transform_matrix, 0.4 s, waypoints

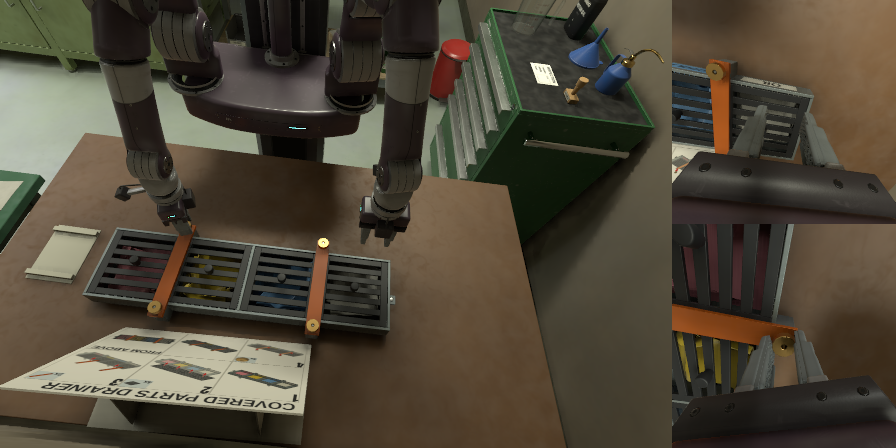R 358 -182 75, 1 0 -100, -93 -37 -1, 27. L 383 278 156, 0 0 -100, 0 100 0, 42. Base. Camera 770 166 812, -53 3 -85, -8 99 8
right matrix: 0.365 -0.931 0.007 0.358 -0.931 -0.365 -0.001 -0.182 0.003 -0.006 -1.000 0.075; gripper: 0.027
left matrix: -1.000 -0.001 0.000 0.383 -0.001 1.000 0.000 0.278 0.000 0.000 -1.000 0.156; gripper: 0.042
base: 0.000 0.000 0.000

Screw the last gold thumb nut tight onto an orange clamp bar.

right matrix: -0.481 -0.877 0.004 0.358 -0.877 0.481 -0.003 -0.181 0.000 -0.005 -1.000 0.073; gripper: 0.019
left matrix: -1.000 -0.001 0.001 0.383 -0.001 1.000 0.000 0.278 -0.001 0.000 -1.000 0.156
